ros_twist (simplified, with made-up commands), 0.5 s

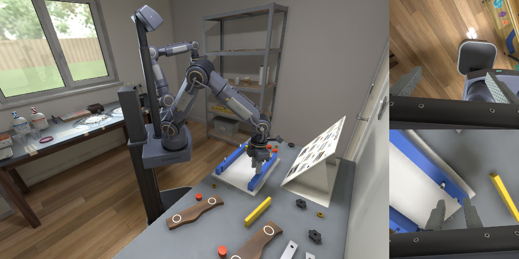R 397 -482 124, 0 1 -100, -7 -100 -1, 30. L 311 319 414, 0 0 -100, 0 -100 0, 110. Base. Camera 20 -1053 653, 16 88 -44, 98 -21 -6

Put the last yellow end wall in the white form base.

right_twist: {linear: {x: -0.122, y: -0.229, z: -0.021}, angular: {x: -0.01, y: 0.00, z: 0.82}}
right_gripper: {position: 0.030}
left_twist: {linear: {x: 0.000, y: -0.001, z: 0.000}, angular: {x: 0.00, y: 0.00, z: 0.00}}
left_gripper: {position: 0.110}
cmd_vel: {linear: {x: 0.000, y: 0.000}, angular: {z: 0.000}}
